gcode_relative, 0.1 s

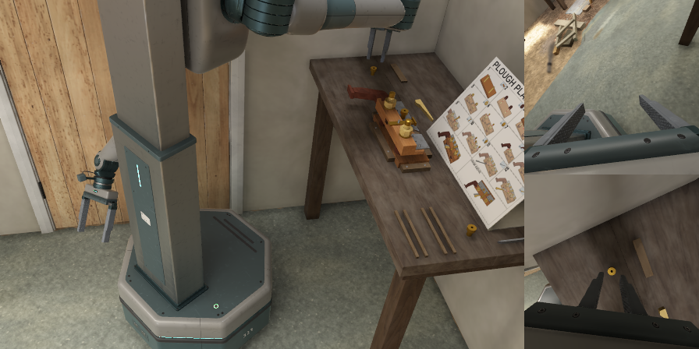R 747 -126 877, -1 0 -100, 40 -92 -1, 37. L -256 252 391, -56 -31 -77, -17 95 -26, 128. Base. Camera -753 -1030 1845, 53 51 -67, 71 -70 3

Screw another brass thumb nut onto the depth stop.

T1 G91 G1 X0.4 Y-0.2 Z-0.6
